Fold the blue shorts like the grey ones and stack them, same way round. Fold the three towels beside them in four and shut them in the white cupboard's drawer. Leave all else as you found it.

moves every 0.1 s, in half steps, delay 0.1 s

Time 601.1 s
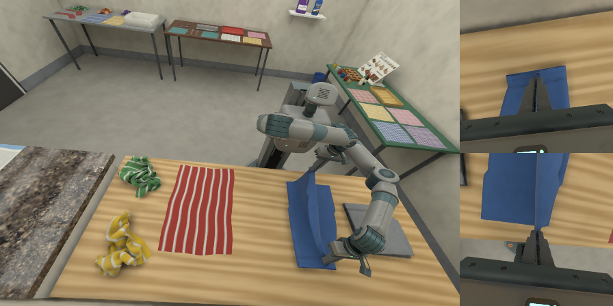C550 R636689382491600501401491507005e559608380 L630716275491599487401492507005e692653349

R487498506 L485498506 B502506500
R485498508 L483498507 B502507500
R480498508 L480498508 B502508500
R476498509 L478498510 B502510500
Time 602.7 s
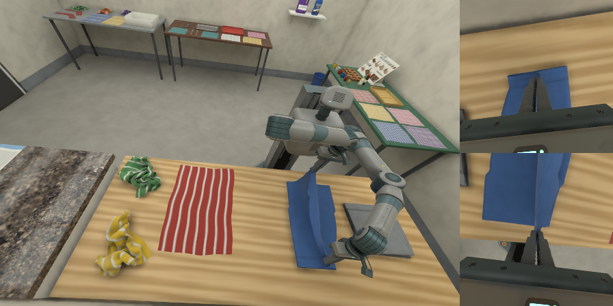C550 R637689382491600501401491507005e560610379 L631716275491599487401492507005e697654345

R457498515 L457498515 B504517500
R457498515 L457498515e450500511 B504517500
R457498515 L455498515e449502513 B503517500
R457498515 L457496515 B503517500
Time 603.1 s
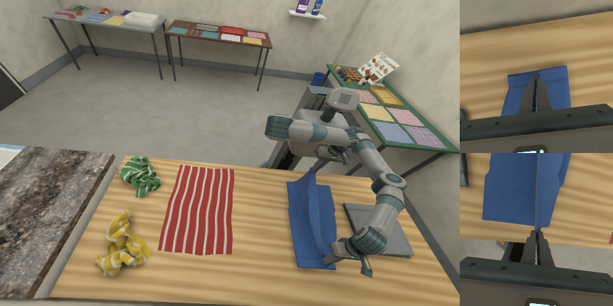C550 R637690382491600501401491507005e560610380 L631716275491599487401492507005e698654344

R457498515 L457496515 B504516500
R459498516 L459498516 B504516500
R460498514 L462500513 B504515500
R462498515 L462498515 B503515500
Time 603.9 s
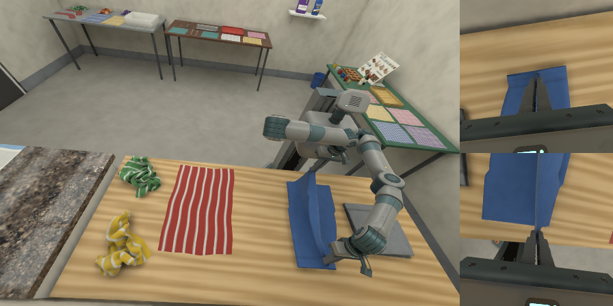C550 R637689382491600501401491507005e559614383 L631716275491599487401492507005e697655344

R471498512 L474498510 B503511500
R474498510 L474496510 B502510500
R478498510 L478498510 B502509500
R480498508 L480498510 B502508500
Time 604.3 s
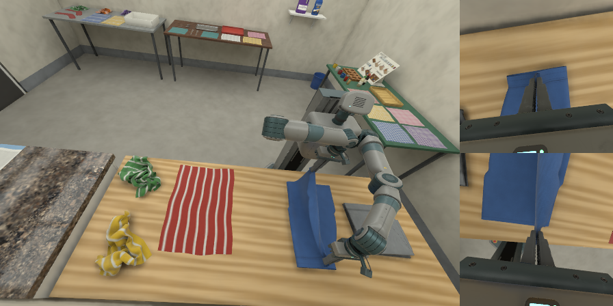C550 R637690382491600501401491507005e559615385 L630716275491599487401492507005e696656345

R483498507 L484498510 B502507500
R487498506 L487498508 B501505500
R489498507 L491498508 B501504500
R492498506 L494498506 B501503500
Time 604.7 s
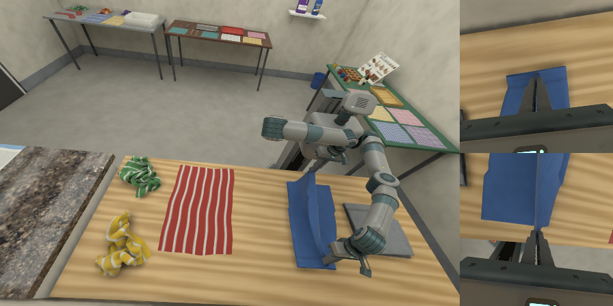C550 R636690382491600501401491507005e559617386 L630716275491599487401492507005e694657346

hold
R499498502 L501498504
hold
hold
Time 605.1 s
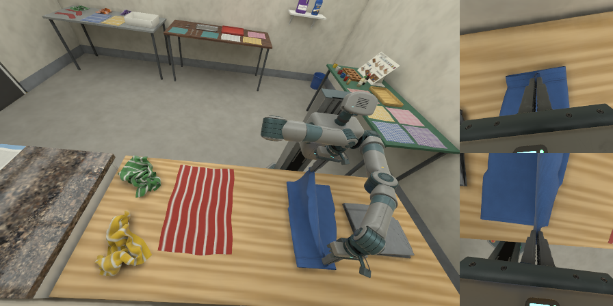C550 R636690382491600501401491507005e558617386 L630716275491599487401492507005e693658347

hold
hold
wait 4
Re497514491
Re495524482
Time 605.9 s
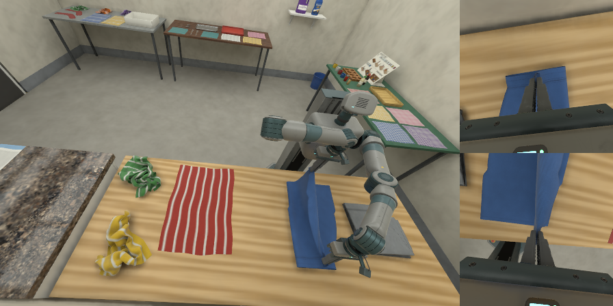C550 R636690382491600501401491507005e558617386 L629716275491599487401492507005e693658347

Re497536472
Re498538468
R510500501500500506500 L505498504500500506500
R520502502500500513500e547488467 L507500504500502513500
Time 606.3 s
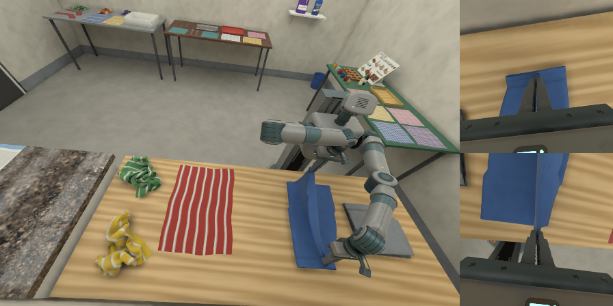C550 R636689382491600501401491507005e558621383 L629716275491599487401492507005e693658347

R535506501501500523500e588460457 L511500504501502523500
R551508500502500532500e625448446 L515500505502502532500
R559514498502500539500e652452434 L516500503503502541500
R561522499503500541500e667462434 L515502505503504543500
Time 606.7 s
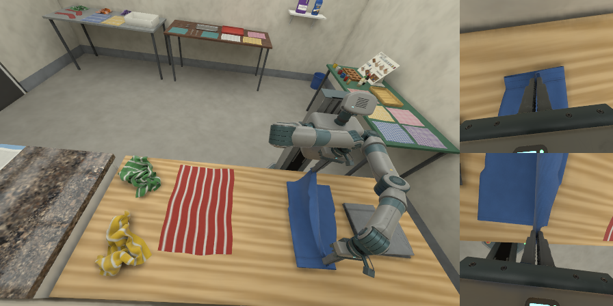C550 R640690382481598501402481507005e569617377 L630717275482597487402483508005e706657341

R561528499503500541500 L513504504502504545500
R559532498501500542500 L511506504502504545500
R559534500501500542500 L513506504504504546500
R559538500501500542500 L514508502504504546500
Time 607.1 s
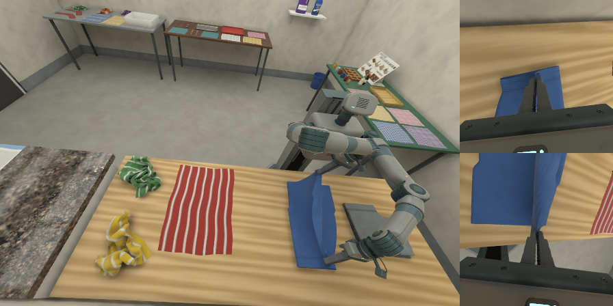C550 R649695381460591503409459506005e596611367 L632718275460591488408461509005e727661335

R559540500502498540500e670520463 L515508501503504543500
R557544500502498539500e663530471 L515510501502502540500
R555548499503500537500 L514512502502502539500
R554554501501500534500 L514514502501502536500
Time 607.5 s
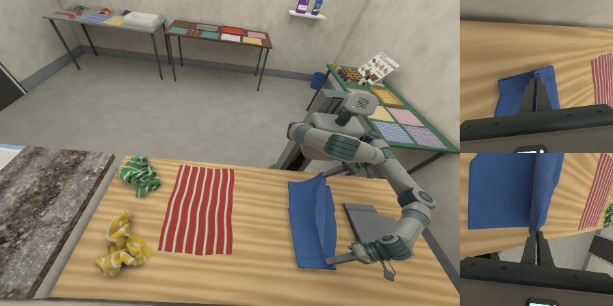C550 R658701381440580504420440505005e624613360 L634720275440579491420441510005e742671333

R552562500500500532500 L513518500501502534500
R551568500501498530500 L513520498500502532500
R546572500501500528500e619574490 L511522499501502530500e537570508
R542570501501500523500 L510522501502502526500
